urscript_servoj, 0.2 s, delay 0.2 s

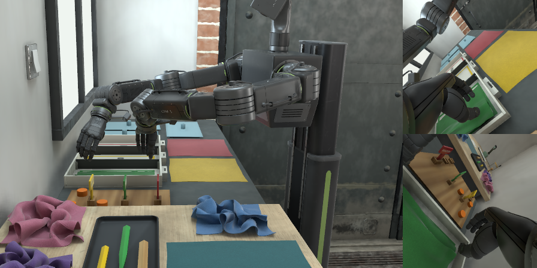R joints 76 14 -77 59 84 -50 -44, 665 13 96, 31 -5 -95, 22 98 2, 33, tips 13 16 105, 17 62 106, 3 62 105, -10 63 102, -24 65 92. L joints 85 38 -95 95 114 -55 -52, 483 48 102, 0 -2 -100, 15 99 -2, 20, tips 12 -23 105, 18 -55 105, 3 -56 105, -10 -56 102, -24 -58 92. Torso joints 682. Base. Camera 681 1340 501, -26 -93 -25, -97 26 3
servoj([1.3230, 0.2418, -1.3525, 1.0278, 1.4637, -0.8694, -0.7601]) # right
rq_move(150) # right
set_thumb([0.013, 0.016, 0.105]) # right
set_index([0.017, 0.062, 0.106]) # right
set_middle([0.003, 0.062, 0.105]) # right
set_ring([-0.010, 0.063, 0.102]) # right
set_little([-0.024, 0.065, 0.092]) # right
servoj([1.4884, 0.6548, -1.6581, 1.6598, 1.9983, -0.9674, -0.9016]) # left
rq_move(190) # left
set_thumb([0.012, -0.023, 0.105]) # left
set_index([0.018, -0.055, 0.105]) # left
set_middle([0.003, -0.056, 0.105]) # left
set_ring([-0.010, -0.056, 0.102]) # left
set_little([-0.024, -0.058, 0.092]) # left
set_torso([0.682])
set_base([0.000, 0.000, 0.0000])

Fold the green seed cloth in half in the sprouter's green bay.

servoj([1.2305, 0.2586, -1.3047, 0.9596, 1.5221, -0.8137, -0.9432]) # right
rq_move(144) # right
set_thumb([0.013, 0.015, 0.105]) # right
set_index([0.017, 0.063, 0.106]) # right
set_middle([0.003, 0.063, 0.105]) # right
set_little([-0.024, 0.066, 0.091]) # right
rq_move(191) # left
set_index([0.018, -0.056, 0.105]) # left
set_ring([-0.010, -0.055, 0.102]) # left
set_little([-0.023, -0.058, 0.092]) # left
set_base([0.000, 0.000, 0.0003])
